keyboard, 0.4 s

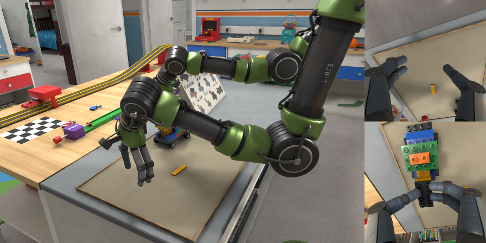R -83 402 932, -2 100 2, 78 3 -62, 15, tips 0 -16 129, 12 15 130, -12 16 131. L -136 414 596, 0 100 0, -62 0 79, 73, tips 0 45 145, 12 -44 147, -12 -44 147. Base. Camera 533, -1 41 91, 100 3 0

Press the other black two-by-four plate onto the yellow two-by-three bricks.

R> f3 x14 L> x1
